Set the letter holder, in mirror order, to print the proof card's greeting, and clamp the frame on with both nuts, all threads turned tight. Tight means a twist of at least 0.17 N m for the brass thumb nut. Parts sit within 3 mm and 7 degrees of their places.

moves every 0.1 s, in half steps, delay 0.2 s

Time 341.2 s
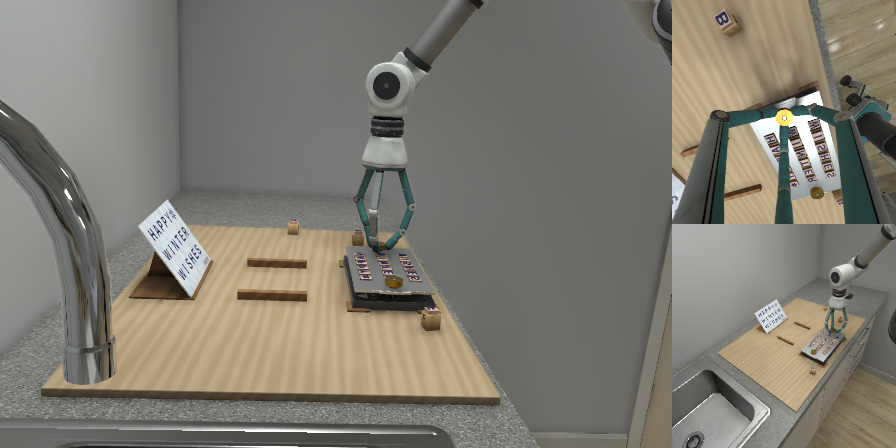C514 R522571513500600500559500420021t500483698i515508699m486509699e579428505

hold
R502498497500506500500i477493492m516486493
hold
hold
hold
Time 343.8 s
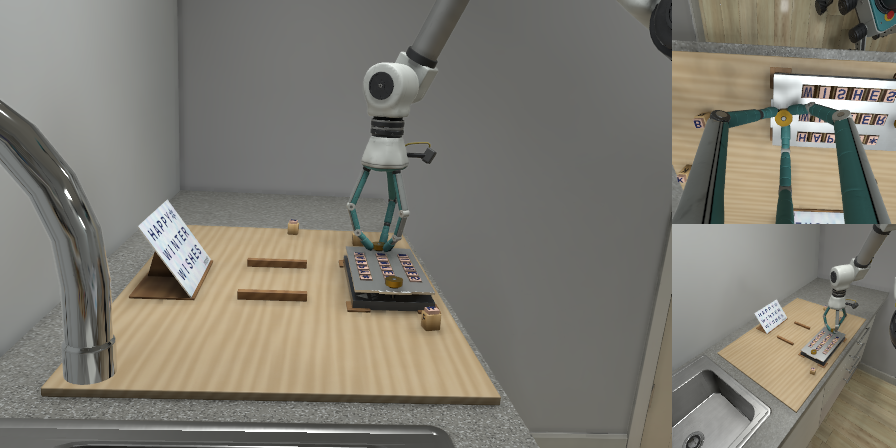C514 R522571513501600500452501412020t500483698i515504698m487511699e569422496

R498496499500510500500t501515495
Rt501515495
Rt501515495
Rt501515495
Rt501508498i488499497m507490497
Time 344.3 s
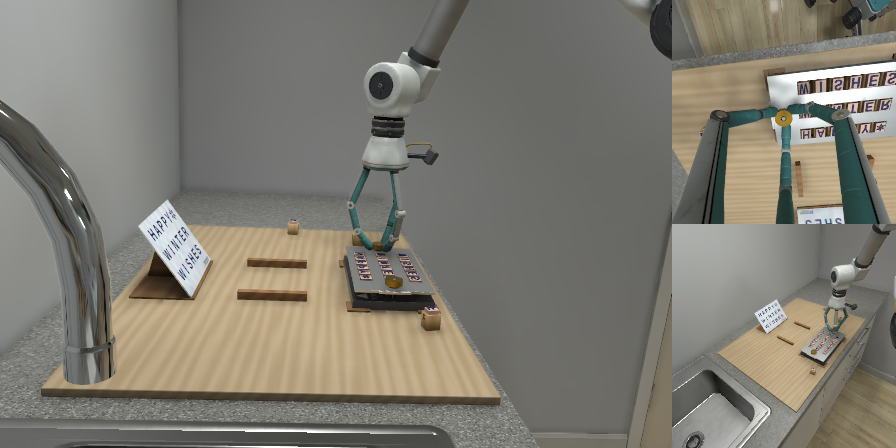C514 R522571513500600500444500417020t500484698i515503698m487512699e568421495

Rt500499500i500500501m500500501
Ri500501500m499500500
Rt500499500i500502500m497500500
Rt500499499i500503499m497500499
Rt500498500i501503500m497501500
Rt500496500i502504500m497502500
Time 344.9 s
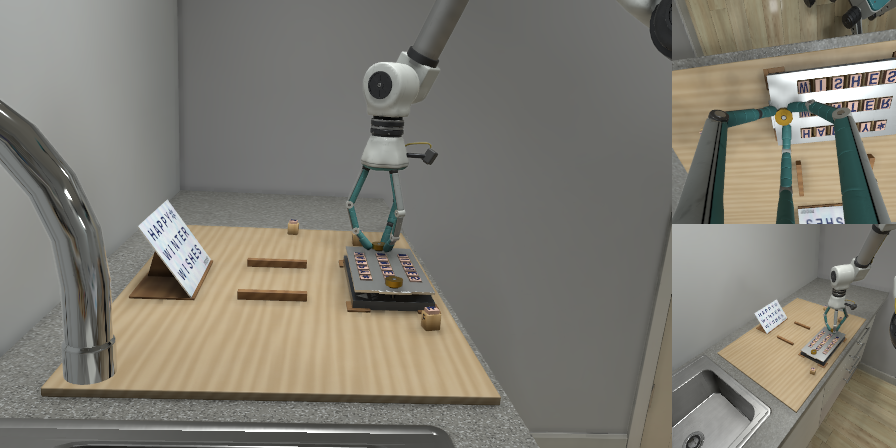C514 R522571513500600500443500418026t500481699i519503699m486513699e568421495

Rt500497500i502504499
Rt500499500i501502500
Rt500500501i501503500m497499500
Rt500499501i500504501
Ri500504501m497498501
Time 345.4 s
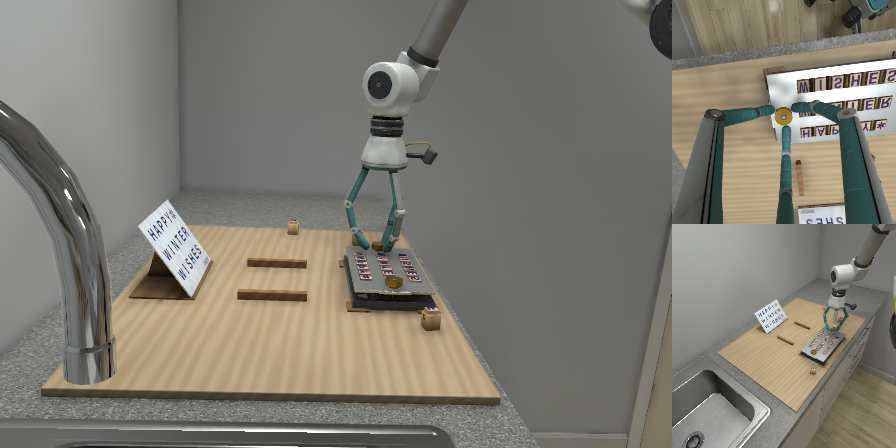C514 R522571513500600500443500418032t500477699i521507698m483515699e568421495

Rt500499500
hold
R502492497i500501500
R502484497
R502472497t500494500i505503500m495502500
R503456500t500489500i510506500m490505500
